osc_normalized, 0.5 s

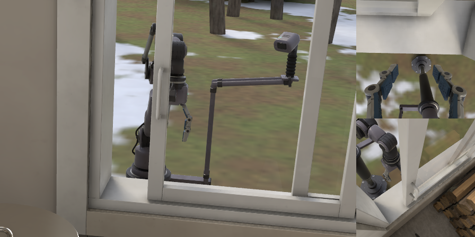R 503 113 1220, 6 0 -100, 0 -100 0, 71. Camera 2066 234 1738, -96 -6 -29, -8 99 6

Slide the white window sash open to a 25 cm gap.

[0.174, -0.189, 0.107, -0.008, -0.547, -0.001, 1.00]
